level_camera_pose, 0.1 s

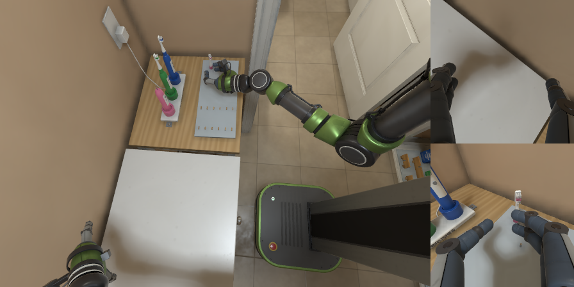R -58 686 569, -53 38 76, 82 -1 57, 26, tips 0 -22 145, 12 21 147, -12 21 147. L -344 592 -73, -39 92 7, -39 -24 89, 126, tips 0 75 145, 12 -74 147, -12 -74 147. Base. Camera 761, -6 93 35, 100 7 0
R485671392447538576582499557026t500500500i500500500m500500500 L414648232461592507461476589126t500500500i500500500m500500500 B500500500

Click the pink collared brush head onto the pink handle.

R488678399455537581588500548026t500501500
